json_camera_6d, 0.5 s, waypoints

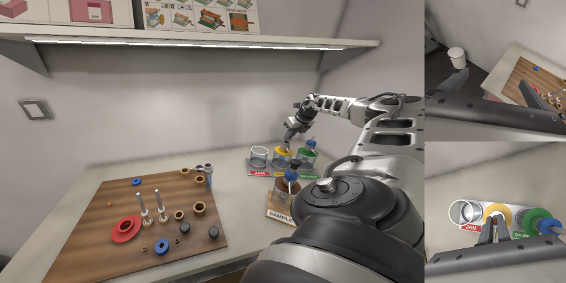R 380 -22 710, -9 63 78, 97 -11 20, 11. L -470 177 98, -49 15 86, 81 -29 51, 110. Base. Head -48 29. Camera 1371, 0 -88 -48
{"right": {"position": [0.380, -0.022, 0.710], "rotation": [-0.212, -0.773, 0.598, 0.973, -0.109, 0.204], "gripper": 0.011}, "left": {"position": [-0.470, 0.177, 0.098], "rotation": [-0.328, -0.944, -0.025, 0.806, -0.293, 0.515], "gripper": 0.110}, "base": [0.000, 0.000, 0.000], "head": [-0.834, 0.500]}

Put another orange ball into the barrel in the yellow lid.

{"right": {"position": [0.380, -0.011, 0.715], "rotation": [-0.209, -0.774, 0.597, 0.973, -0.102, 0.208], "gripper": 0.000}, "left": {"position": [-0.469, 0.177, 0.099], "rotation": [-0.330, -0.944, -0.022, 0.803, -0.294, 0.518], "gripper": 0.110}, "base": [0.000, 0.000, 0.000], "head": [-0.833, 0.500]}
